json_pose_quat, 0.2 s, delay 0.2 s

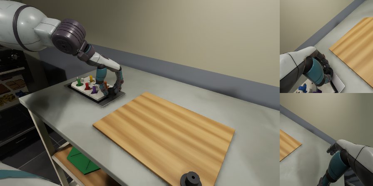R 383 -623 231, 1 0 -100, 94 -34 0, 119, tips 21 -14 152, 30 130 154, 6 130 155. L 668 -8 47, 0 0 -100, -82 58 0, 22, tips 21 -36 153, 34 -78 154, 9 -79 154. Camera 175 -281 362, 83 24 -51, 29 -96 3
{"right": {"position": [0.383, -0.623, 0.231], "rotation": [0.000, -0.820, -0.573, -0.004], "gripper": 0.119, "thumb": [0.021, -0.014, 0.152], "index": [0.030, 0.130, 0.154], "middle": [0.006, 0.130, 0.155]}, "left": {"position": [0.668, -0.008, 0.047], "rotation": [0.001, -0.460, 0.888, 0.001], "gripper": 0.022, "thumb": [0.021, -0.036, 0.153], "index": [0.034, -0.078, 0.154], "middle": [0.009, -0.079, 0.154]}}

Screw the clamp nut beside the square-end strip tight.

{"left": {"position": [0.668, -0.008, 0.043], "rotation": [0.002, -0.441, 0.898, 0.000], "gripper": 0.020, "thumb": [0.021, -0.035, 0.153], "index": [0.034, -0.073, 0.154]}}
